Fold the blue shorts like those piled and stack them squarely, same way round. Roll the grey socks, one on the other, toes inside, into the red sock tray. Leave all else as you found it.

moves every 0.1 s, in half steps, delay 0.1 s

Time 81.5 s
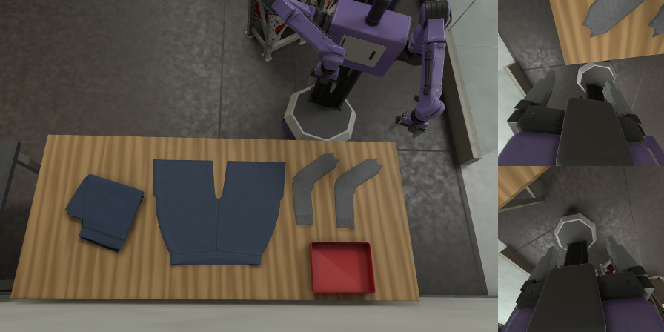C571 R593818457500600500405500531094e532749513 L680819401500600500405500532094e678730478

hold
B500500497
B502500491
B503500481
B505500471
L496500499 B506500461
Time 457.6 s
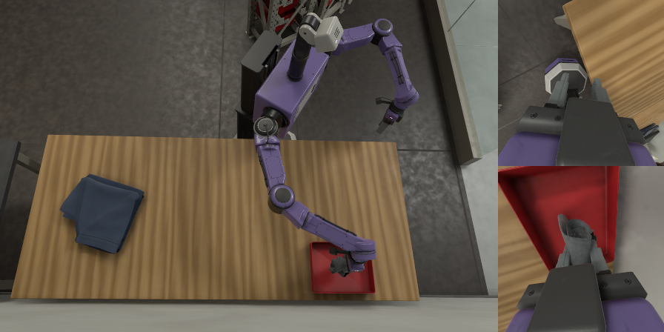C571 R610844261500598479500479402033e540792318 L671851420482594471450466421045e661797517

R498536500
R500518500
hold
hold
R500500500
hold
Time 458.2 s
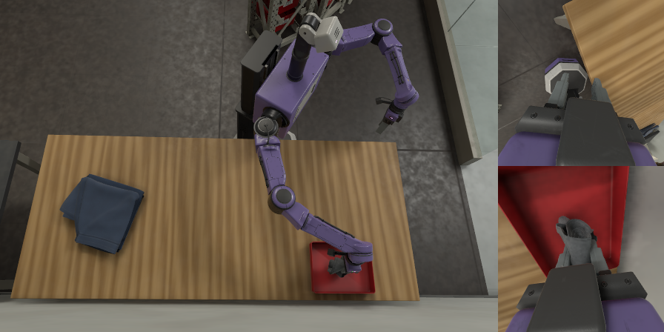C571 R610849260500598479500479402033e540793318 L671852420482594471450466421045e661797517

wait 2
R500500506
R501504511
R500506516
R500508518502502499500
R501510521
R501514521504500499500
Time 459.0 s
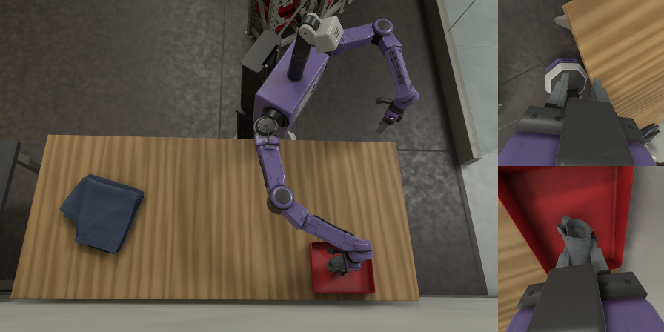C571 R610850263500598480499480402033e538794317 L671852420482594471450466421045e661797517

R501518521504500501500
R501520521506500501500
R501522519506500501500
R502522517506500500500
R501522513506500500500
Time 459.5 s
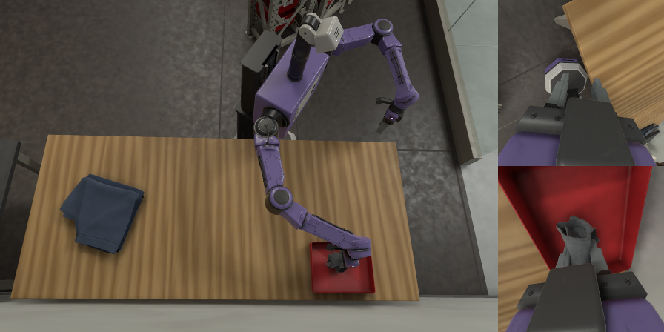C571 R610854267499599483499483401033e538794317 L671852420482594471450466421045e661797517

R500520508506500500500
R499520504506500500500
R500518502506500500505
R500516502508500500500
R502512500508500500507
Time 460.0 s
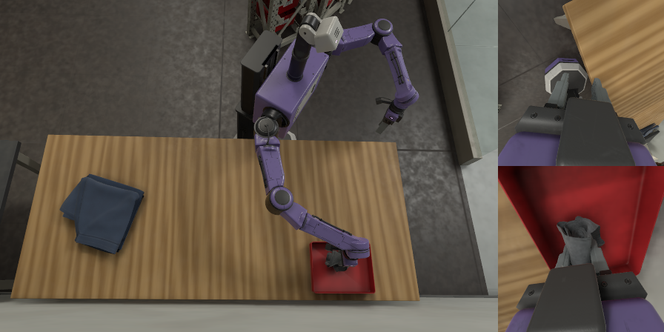C571 R611858268500599487499487401038e539796317 L671851420482594471450466421045e661797517

R500512500506500500500
R500512498504500499507
R499512498
R499510498500500500507
R501508496
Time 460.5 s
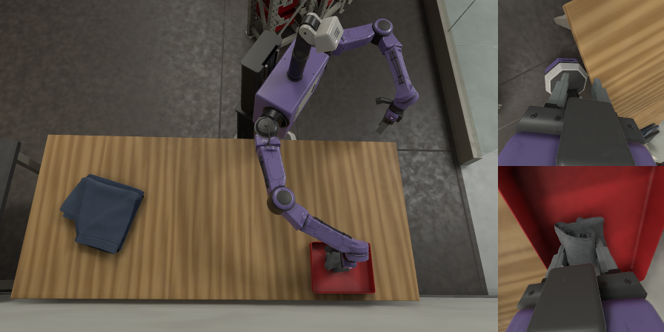C571 R611861268500600491499491400060e540797318 L671851420482594471450466421045e661797517

R501506496500500500507
R500504494
R500504494500500500506e502508499
R500502494e504508499
R500502494500500500506e506506501
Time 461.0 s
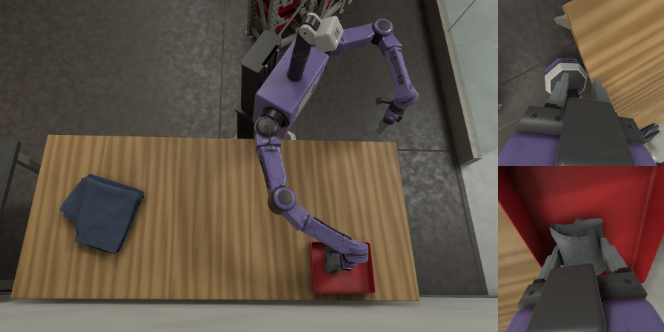C571 R611862267500600491499491400073e541798318 L671852420482594471450466421045e661797517

R500500494e506504501
R500500492
hold
hold
hold
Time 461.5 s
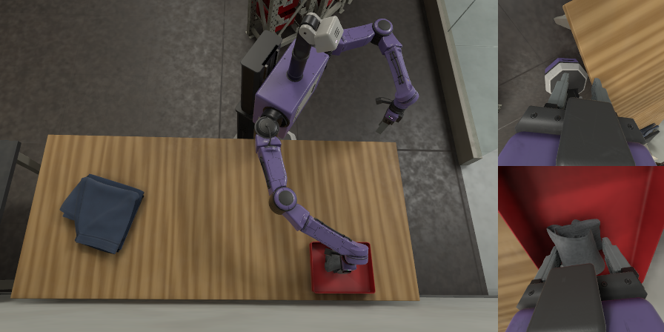C571 R611862266500600491499491400079e542798318 L671852420482594471450466421045e661797517

hold
hold
R500500502502500500504
R499500504504500501507
R500498506506500500500
R500496506
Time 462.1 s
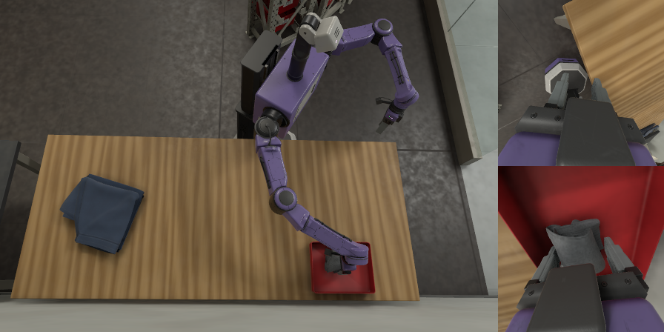C571 R611862266500600493499493400086e542798318 L671851420482594471450466421045e661797517

R500486506
R499476504502500500500
R500464502
R500458502
R500452502
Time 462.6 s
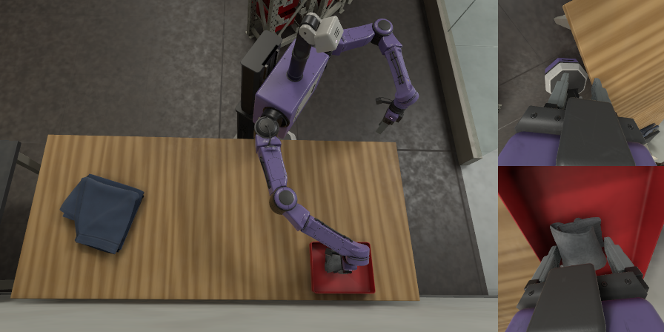C571 R611858267500600495499495400086e542797318 L671851420482594471450466421045e661797517

R500446502
R500442502
R499438504
R499436506
R498432510e494482500
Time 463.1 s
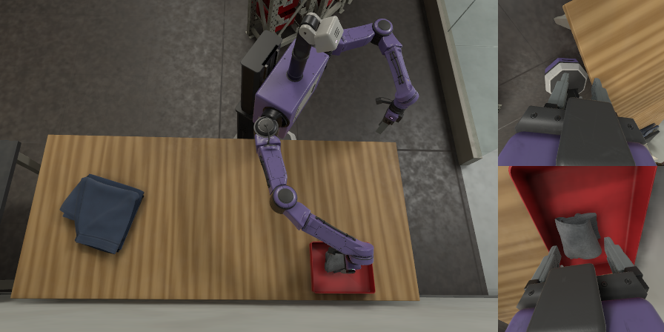C571 R611847267500600495499495400086e541792318 L671852420482594471450466421045e661797517

R497432514
R494434517
R493438519
R492444523
R491450529
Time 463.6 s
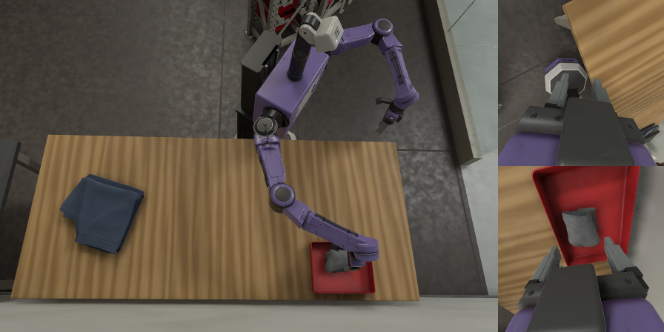C571 R610833270500600494499494400086e539788318 L671852420482594471450466421045e661797517

R489454534500500500500
R486458540498500500500
R485462544
R485468546
R485472546
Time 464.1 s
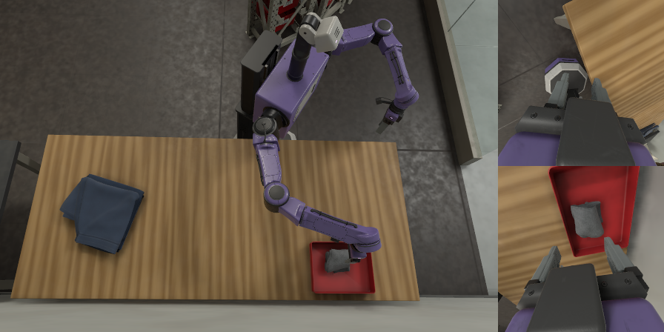C571 R607825278500600493499493400086e532784318 L671851420482594471450466421045e661797517

R487476542500500502500
R489482536
R492488525
R495494513
hold
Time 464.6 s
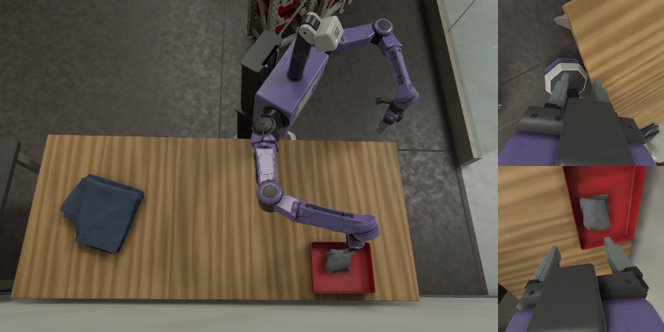C571 R605820285500600493499493400086e528783318 L671851420482594471450466421045e661797517

hold
hold
hold
hold
hold
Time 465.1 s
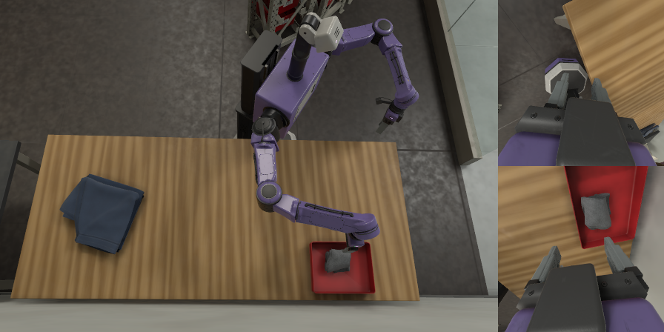C571 R605820286500600493499493400086e528783318 L671851420482594471450466421045e661797517

hold
hold
hold
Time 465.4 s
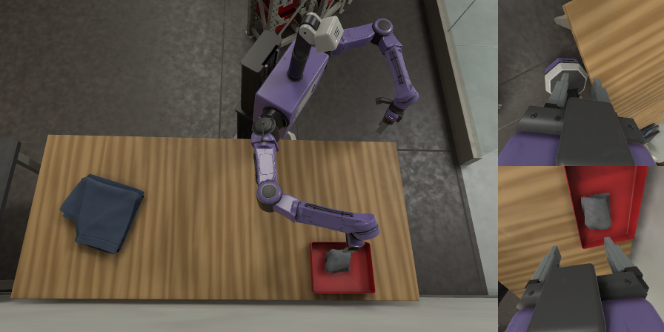C571 R605820286500600493499493400086e528783318 L671851420482594471450466421045e661797517

hold
hold
hold
hold
hold
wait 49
done
